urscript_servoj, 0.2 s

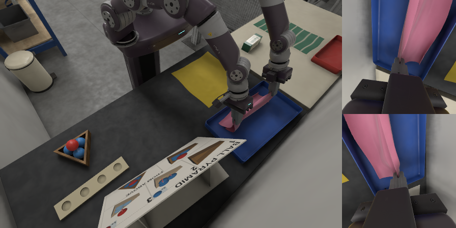R joints -16 49 20 62 -13 29 -61, 631 -49 86, 36 -1 -93, 93 -3 36, 4. L joints 0 48 16 69 2 25 -93, 639 185 85, 36 -1 -93, -93 3 -36, 3. Torso joints 711. Base. Camera 733 -475 698, -40 34 -85, 64 77 0
servoj([-0.2842, 0.8470, 0.3461, 1.0882, -0.2348, 0.5139, -1.0652]) # right
rq_move(244) # right
servoj([-0.0026, 0.8406, 0.2857, 1.2074, 0.0273, 0.4381, -1.6255]) # left
rq_move(248) # left
set_torso([0.711])
set_base([0.000, 0.000, 0.0000])

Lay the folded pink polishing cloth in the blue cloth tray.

servoj([-0.2710, 0.9772, 0.3166, 0.9719, -0.2594, 0.4851, -1.0566]) # right
rq_move(240) # right
servoj([-0.0052, 0.9621, 0.2675, 1.0964, 0.0313, 0.3917, -1.6268]) # left
rq_move(255) # left
